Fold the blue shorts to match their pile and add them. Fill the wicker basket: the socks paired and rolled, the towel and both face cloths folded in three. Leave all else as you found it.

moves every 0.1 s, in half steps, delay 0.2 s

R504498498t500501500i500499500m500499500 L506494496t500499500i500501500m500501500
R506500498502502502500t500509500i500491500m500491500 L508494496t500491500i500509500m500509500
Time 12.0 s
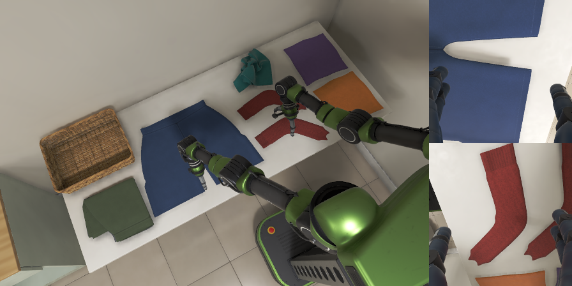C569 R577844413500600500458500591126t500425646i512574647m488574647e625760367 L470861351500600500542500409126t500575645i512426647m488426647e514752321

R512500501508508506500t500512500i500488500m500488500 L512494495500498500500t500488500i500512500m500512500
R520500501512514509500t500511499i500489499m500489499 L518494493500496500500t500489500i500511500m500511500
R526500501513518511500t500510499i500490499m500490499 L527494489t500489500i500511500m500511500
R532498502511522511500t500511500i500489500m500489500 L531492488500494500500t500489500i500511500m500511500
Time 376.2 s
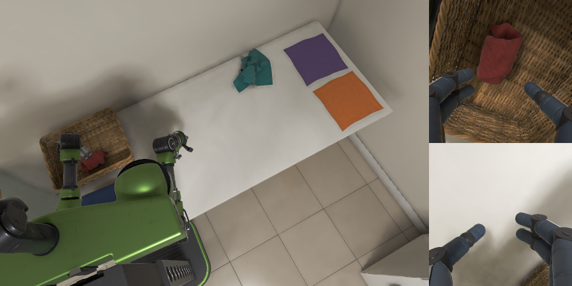C569 R449846378500600500450500413039t500472645i512527647m488527647e452802278 L328845380500600500423500564060t500537645i512460646m488460646e346799282

R494472498500494500500 L489500525500456502500
R494472498500494500500 L489500523500456502500m500499500
R496472496500494500500 L489500521500456500500
R496472496500494500500 L489502521500458500500
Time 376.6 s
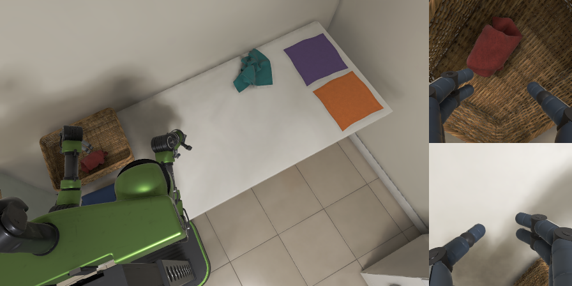C569 R448841378500600500453500412039t500472645i512527647m488527647e452802279 L326845385500600500409500542069t500544645i512458646m488458647e346796290

R496472498 L489504521500458500500
R494474498500496500500 L491506520500458500500
R494474498500494502500 L491508520500456500500
R494472498 L491510520500456500500
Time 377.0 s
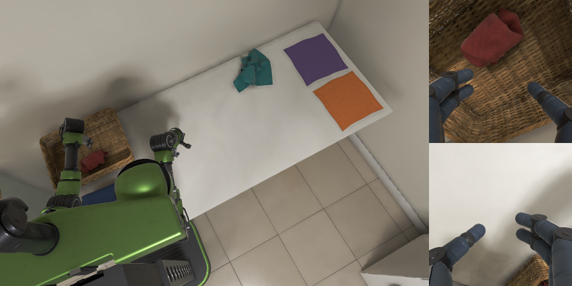C569 R447837378500600500456500410039t500472645i512527647m488527647e452803279 L324846389500600500401500517069t500544646i512458646m488457647e346791299

R496472498500494500500 L491512518500456500500
R494472498 L491514518500458500500
R494474496500494500500 L491516516500458500500
R494476496 L493516516500460500500
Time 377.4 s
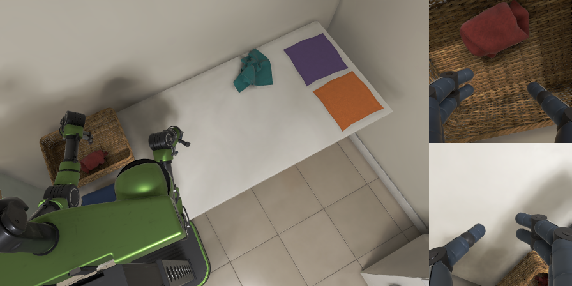C569 R446832378500600500459500409039t500472645i512527647m488527647e452803281 L322848393500600500401500489069t500544646i512458646m488457647e345785308

R496478498500496500500 L493516512500464500500
R496480498500496500500 L495512510500470500500
R496484498 L496510506500478500500
R498488498 L498506504500484500500
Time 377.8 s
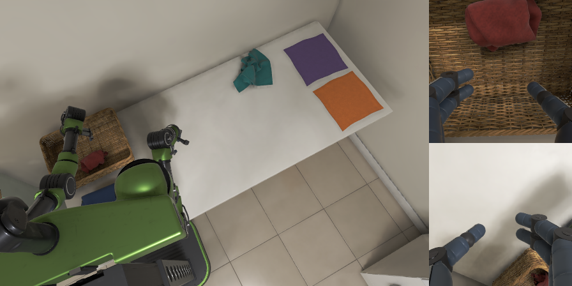C569 R445828378500600500462500408039t500472645i512527647m488527647e452803282 L321852396500600500406500466069t500544646i512458646m488457647e344778317

R498492498500498500500 L498502500
hold
hold
hold
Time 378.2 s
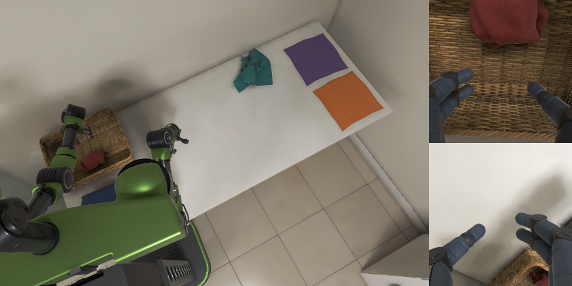C569 R445826378500600500463500407039t500472645i512527647m488527647e452803283 L321853397500600500409500458069t500544646i512458646m488457647e343772322

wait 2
R500502498 L500502496
R500514498e500516500 L500514496e500510504
R500530496e500532500 L500530496e500528504
R500548496e500546500 L500548498e500538506
R500558498e500550498 L498556498e499540510
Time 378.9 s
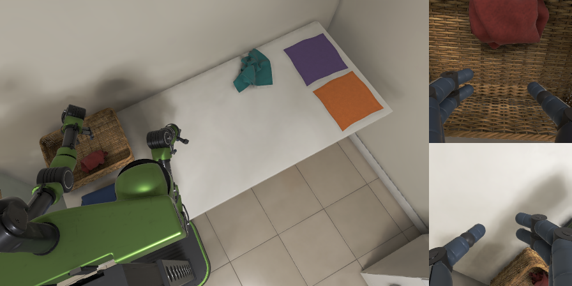C569 R445828378500600500463500407039t500472645i512527647m488527647e452803283 L321854397500600500409500458069t500544646i512458646m488457647e343773322

R500558498e500550498 L498556498e499540510
R500552498e500550500 L498552498e500544506
R500548498e500550502 L500550496e500546504
R500548498e500550502 L500548496e500546504
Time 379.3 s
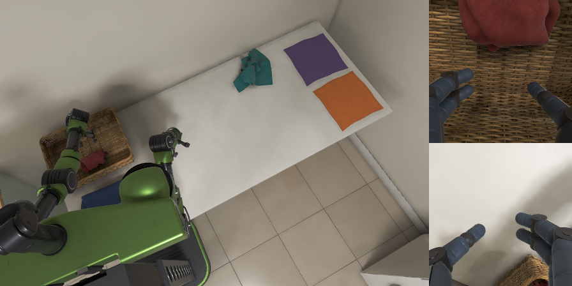C569 R445838378500600499463499407039t500472645i512527647m488527647e452812282 L321864397500600499409500458069t500544646i512458646m488457647e343780322

R500546498e500550504 L500544496e500546502
R498546498e500550502 L500544498e500546502
R498540498e500550506 L500538498e500550500
R498526498e500544508 L500528498e500546498
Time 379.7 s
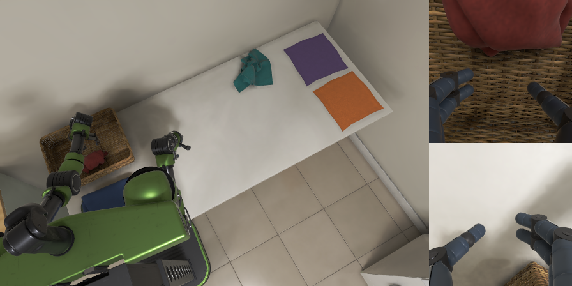C569 R445847378500600500463500407039t500472645i512527647m488527647e452820282 L321873397500600500409500458069t500544646i512458646m488457647e343789322

R500510498 L500512496
hold
hold
hold
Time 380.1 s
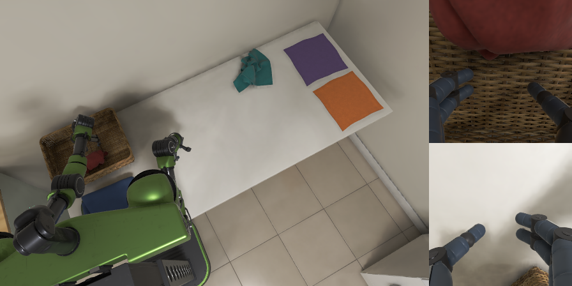C569 R445851378500600500463500407039t500472645i512527647m488527647e452828283 L321878397500600500409500458069t500544646i512458646m488457647e343798322

hold
hold
L498498494
L497500486
L495502478500498502500
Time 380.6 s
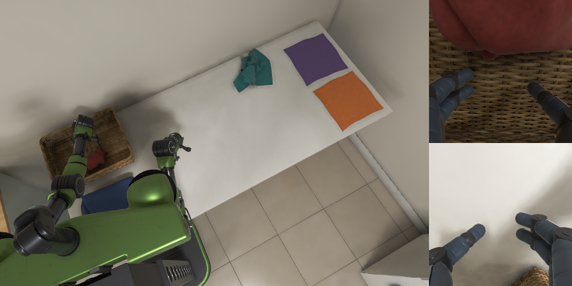C569 R445851378500600500463500407039t500472645i512527647m488527647e452828283 L321878397500600500409500458069t500544646i512458646m488457647e343798321

L496504470
L500500468
L506500466502500500500
L510500468
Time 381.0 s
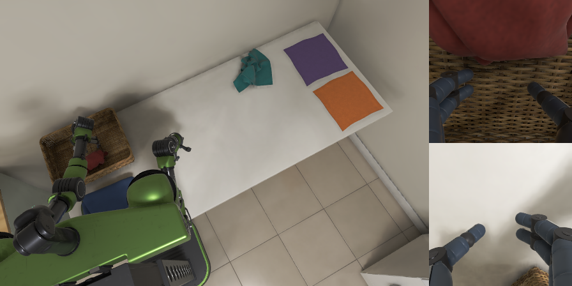C569 R445851378500600500463499407039t500472645i512527647m488527647e452828283 L320878394500600500410499457069t500544646i512458646m488457647e343801318

L512500469
L512500469
L514498469
L514498469
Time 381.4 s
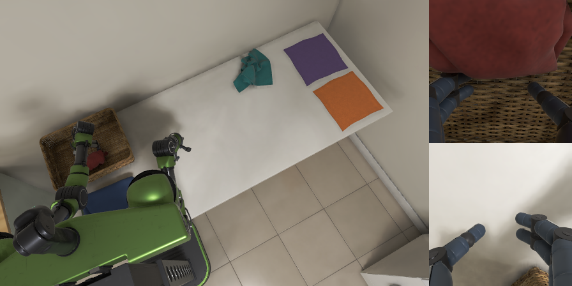C569 R445851378500600500463499407039t500472645i512527647m488527647e452828283 L321878389499600500410500457069t500544646i512458646m488457647e344808311

L514498471
L511500475
L509500480
L505500488
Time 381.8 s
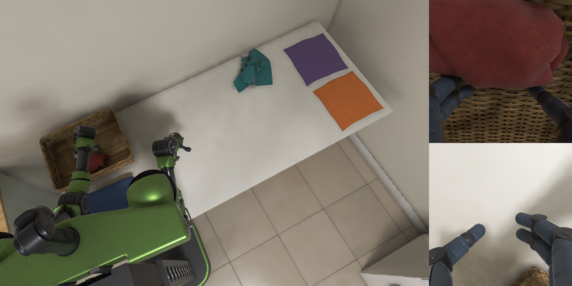C569 R445851378500600500463499407039t500472645i512527647m488527647e452828283 L324878383499600501410500457069t500544646i512457646m488457647e345812305

hold
hold
hold
hold
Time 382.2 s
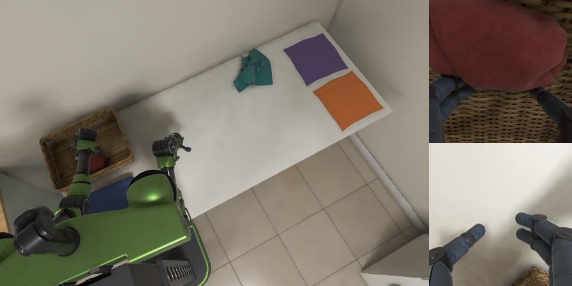C569 R445851378500600500463499407039t500472645i512527647m488527647e452828283 L325878381499600500410500457069t500544646i512457646m488457647e346814302

L496494506t500496500i500504500m500504500
L493490512t500495500i500505500m500505500
L491482520t500495500i500505500m500505500
L491476520500504500500t500495500i500505500m500505500
L495462518500506500500t500492499i500506499m500506499
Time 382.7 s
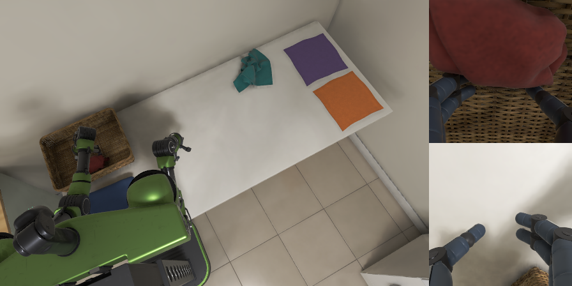C569 R445851378500600500463500407039t500472645i512527647m488527647e452828283 L324878383499600500410500457062t500540646i512461646m488461647e345813304

L499450512500510500500t500498500i500502500m500502500
L503440510500510500500
L506438508500512500500
L510440509500514500500
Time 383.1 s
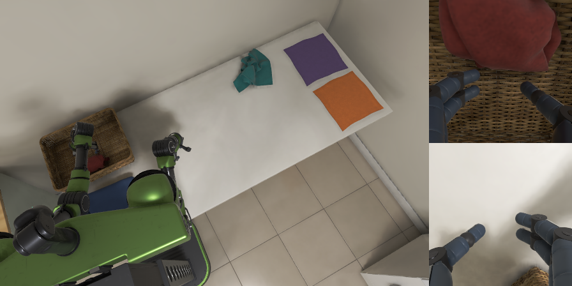C569 R445851378500600500463499407039t500472645i512527647m488527647e452828283 L323871386500600500408500461052t500535645i512465646m488465646e345811306

L512444509500518500500
L515446511500522500500
L517448511500524500500
L523448513500524500500
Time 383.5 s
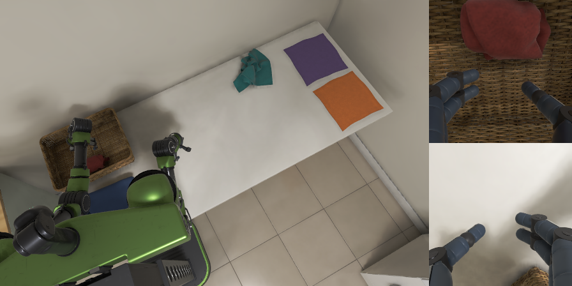C569 R445851378500600500463499407039t500472645i512527647m488527647e452828283 L325860388500600500405500470054t500536646i512465646m488465647e346811307

L527450514500522500500
L531454514500522500500
L529460514500520500500
L525468511500516500500
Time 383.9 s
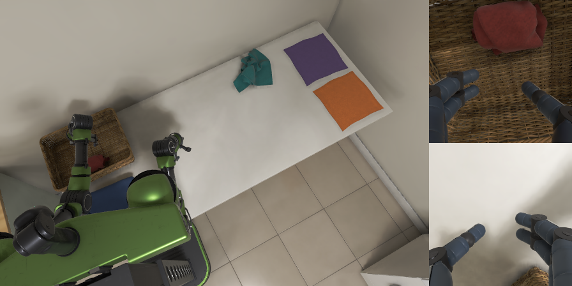C569 R445851378500600500463499407039t500472645i512527647m488527647e452828283 L329851391500600500401500484054t500536646i512465646m488465647e348810308

L518476509500512500500
L510486503
hold
hold
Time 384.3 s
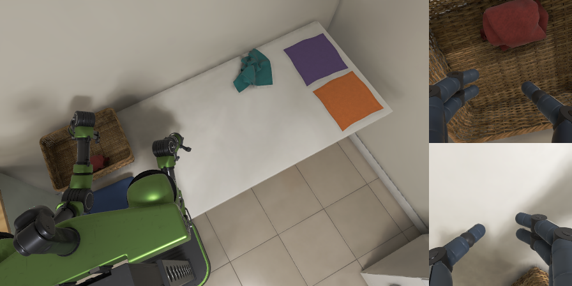C569 R445851378500600500463499407039t500472645i512527647m488527647e452828283 L334846393499600500400499493054t500536646i512465646m488465647e350809309

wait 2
B500498500
B500495500
B500490500
B500485500
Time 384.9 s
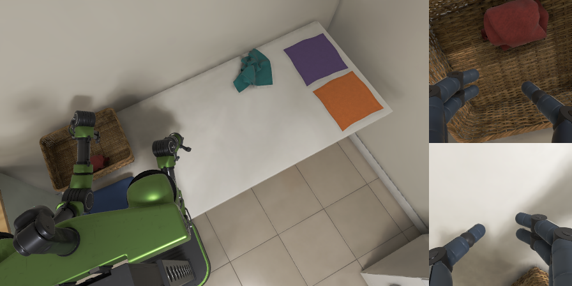C569 R445851378500600500463500407039t500472645i512527647m488527647e452828283 L334846393500600500400499494054t500536646i512465646m488465647e350809310

L504498500 B500481500
B500477500
B501473501
B501469501
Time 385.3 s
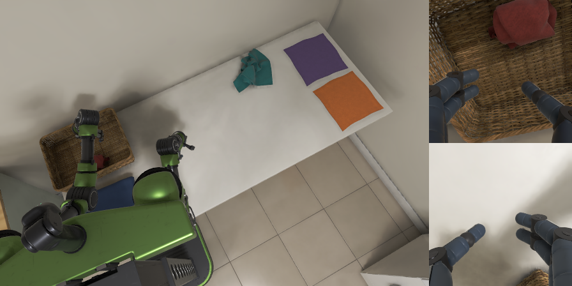C569 R450851380500600500463500407039t500472645i512527647m488527647e458828285 L339846395500600500400500494054t500536646i512465646m488465647e355809312

B500465500
B500461500
B501458501
B501455501
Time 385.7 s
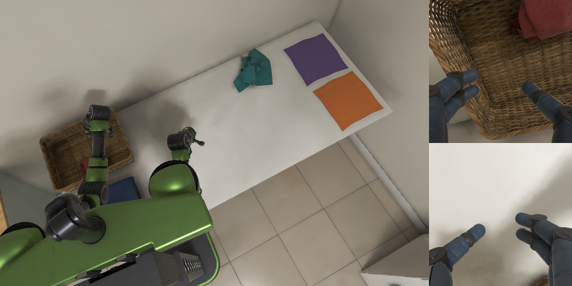C569 R462851386500600500463500407039t500472645i512527647m488527647e470828291 L351846401500600500400500493054t500536646i512465646m488465647e367809317

B500452500
B500448500
B501445501
B501443501
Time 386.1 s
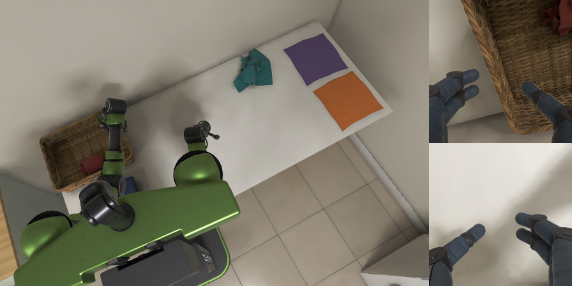C569 R479851393500600500463500407039t500472645i512527647m488527647e487828299 L369846408500600500400500493054t500536646i512465646m488465647e385809325

B501441501
B501438501
B501436501
B500434500
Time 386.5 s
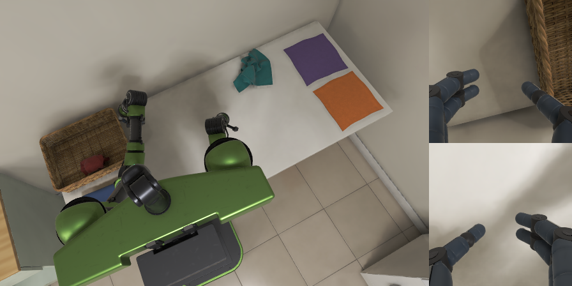C569 R502851404500600500464500407039t500472645i512527647m488527647e510828309 L391846418499600500400499493054t500536646i512465646m488465647e407809335

B500433500
B501431501
B501430501
B501430501
